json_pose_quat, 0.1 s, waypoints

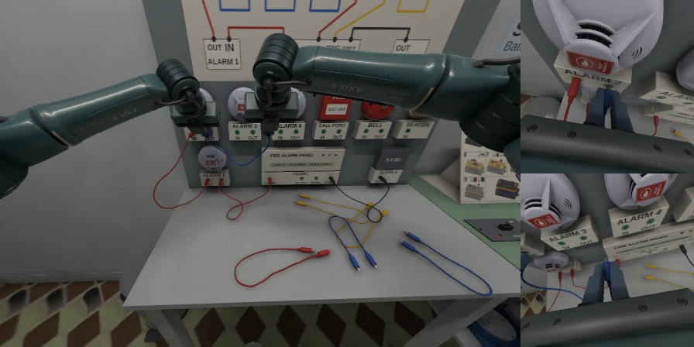R 589 -40 277, 70 0 -72, -1 -100 0, 11. L 659 141 249, 71 0 -71, 0 -100 0, 12. Base. Head -2 31. Camera 118 -3 427, 85 -3 -52, -3 -100 0
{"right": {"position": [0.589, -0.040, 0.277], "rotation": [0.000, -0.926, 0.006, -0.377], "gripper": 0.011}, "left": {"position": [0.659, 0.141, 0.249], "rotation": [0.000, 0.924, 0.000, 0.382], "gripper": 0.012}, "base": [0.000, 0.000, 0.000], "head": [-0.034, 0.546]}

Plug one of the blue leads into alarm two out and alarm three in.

{"right": {"rotation": [0.001, -0.927, 0.005, -0.376], "gripper": 0.000}, "left": {"position": [0.671, 0.141, 0.249], "rotation": [0.001, 0.923, -0.001, 0.385], "gripper": 0.000}}
